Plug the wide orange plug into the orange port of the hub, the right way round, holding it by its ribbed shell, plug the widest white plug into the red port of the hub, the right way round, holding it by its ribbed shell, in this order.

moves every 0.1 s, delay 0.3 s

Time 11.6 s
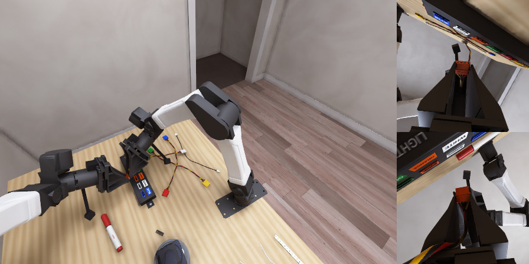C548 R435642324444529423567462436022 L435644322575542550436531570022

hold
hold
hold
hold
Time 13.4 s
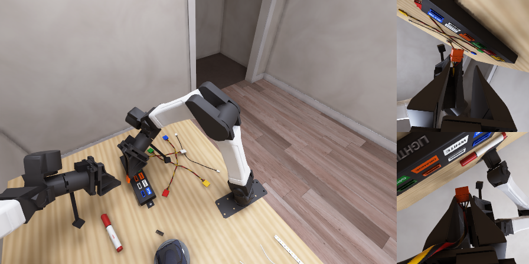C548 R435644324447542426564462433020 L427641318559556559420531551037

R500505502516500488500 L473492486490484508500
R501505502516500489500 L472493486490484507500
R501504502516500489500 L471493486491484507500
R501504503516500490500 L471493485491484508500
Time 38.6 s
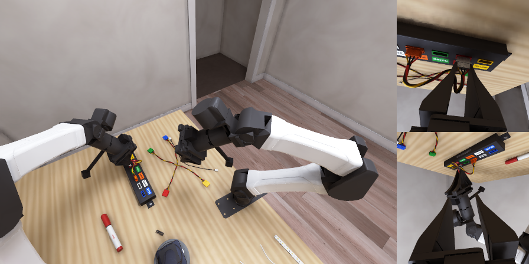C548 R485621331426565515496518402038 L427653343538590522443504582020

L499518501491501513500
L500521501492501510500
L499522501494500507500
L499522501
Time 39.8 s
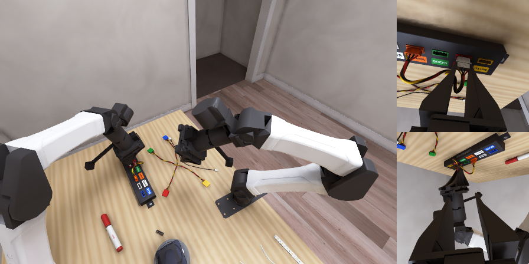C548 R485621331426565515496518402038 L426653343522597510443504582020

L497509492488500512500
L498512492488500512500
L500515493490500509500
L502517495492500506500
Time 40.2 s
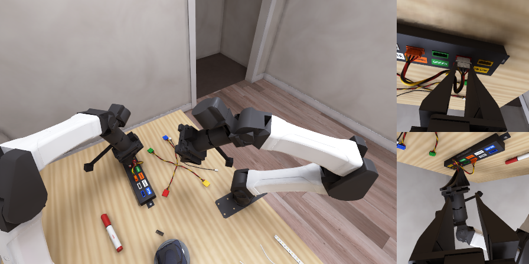C548 R485621331426565515496518402038 L427653343521597509443505582020

L502518495493500503500
hold
hold
L500525492495500498500
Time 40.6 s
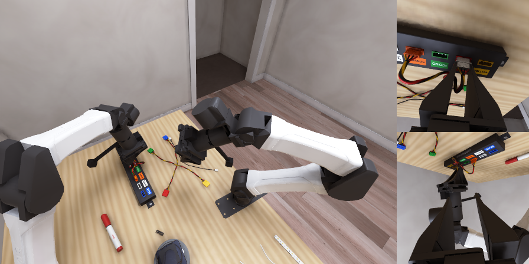C548 R485621331426565515496518402038 L427653343511599503443504582020

L499534489494500496500
L502549484489500498500
L503562480483500501500
L500567477481500501500
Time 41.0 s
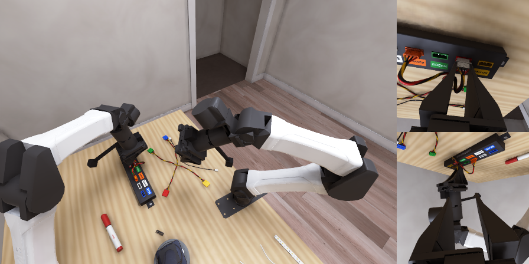C548 R485621331426565515496518402038 L427654343512599504443504582020

L498570474481500500500
L499567472
hold
L500566474
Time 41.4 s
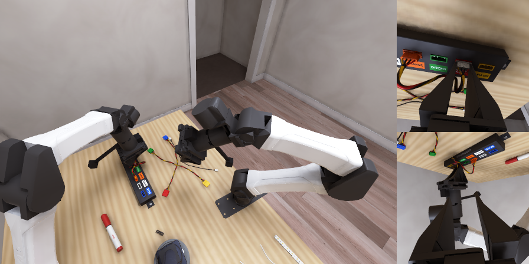C548 R485621331426565515496518402038 L427656343513599502443506582020

hold
L500562476483500500500
L501544484489500499500
L502524492494500499500
L503506498499500498500
L503492504503499498500
L505489504504500498500
L503489505
hold
hold
L503489504504499498516
L503489504
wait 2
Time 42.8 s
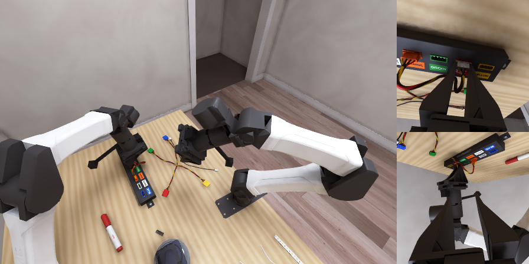C548 R485621331426565515496518402038 L427655343513599503443505582020

L500484501
L498463498
L497447493
L494443487
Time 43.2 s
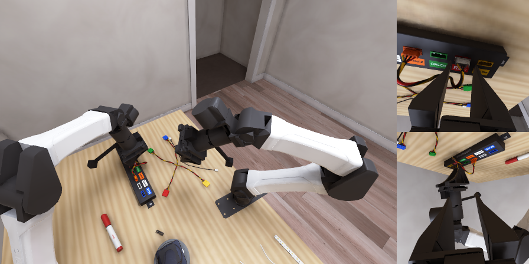C548 R485621331426565515496518402038 L427654343514599505443504582036

L494455486
L496475491
hold
hold
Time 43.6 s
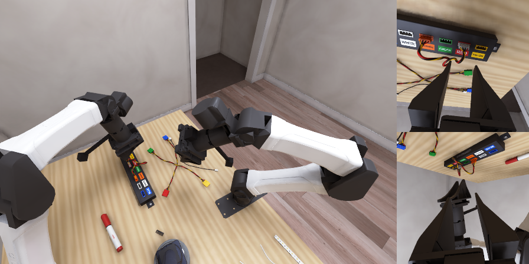C548 R485621331426565515496518402038 L426640342514599507443502582036

L501497500
R496503510498503499477
R488512528495509496500
R482518544493513494500
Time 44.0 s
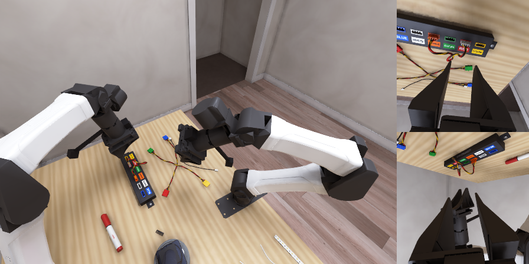C548 R485621331426565515496518402038 L425632339514599506443503582036

R480522549493514493500
R481523547493514494500
R482524543492514494500
R484521540491515494500
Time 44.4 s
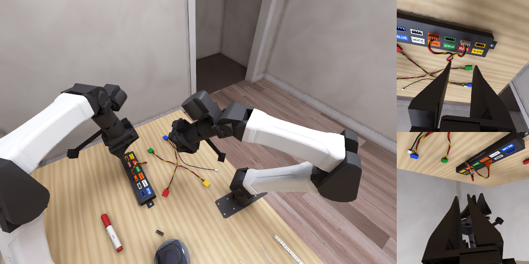C548 R480626343433571520483512402015 L424632339514599507443503582036

R484518538492516494500
R485518535493516494500
R486519532493517494500
R488520530493517494500
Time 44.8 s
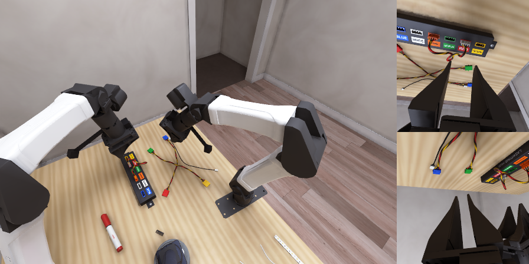C548 R474635360445580525464504407015 L424632339514599507443503582036

R489519527494517494500
R491519523494518494500
R493517520494518494500
R495517518494518493500
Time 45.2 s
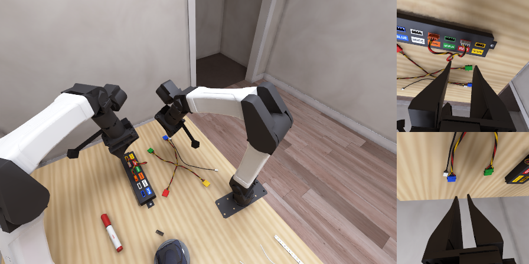C548 R469642372458587528444500417015 L424632339514599507443503582036

R496517515495517493500
R498517511495518493500
R500517507495518493500
R501513504496515495500
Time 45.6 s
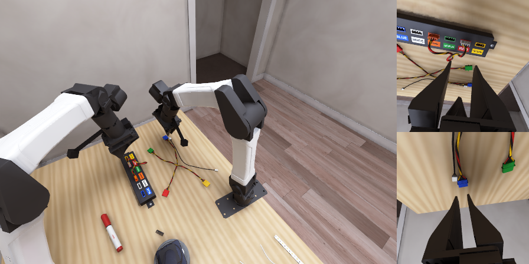C548 R466649379473592529426499433015 L424632339514599507443503582036

hold
R500502501
hold
hold
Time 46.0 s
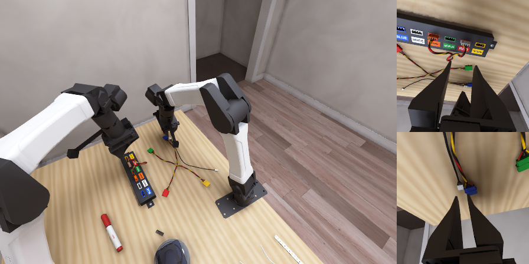C548 R466655381486595528413502450015 L424632339514599507443503582036

R504512501
R507522501499500499500
R508524500
R505517501
R502513501
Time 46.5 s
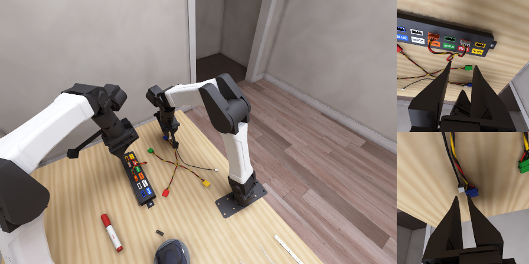C548 R467657381486595528413502450015 L424632339514599507443503582036

R501511501
R501509500
hold
hold
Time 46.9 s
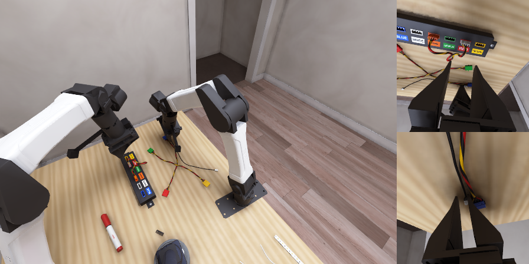C548 R468663382487595527413502450015 L424632339514599507443503582036

R502506500500500500497
hold
R501506500499500500497
hold
R500506499499500499497
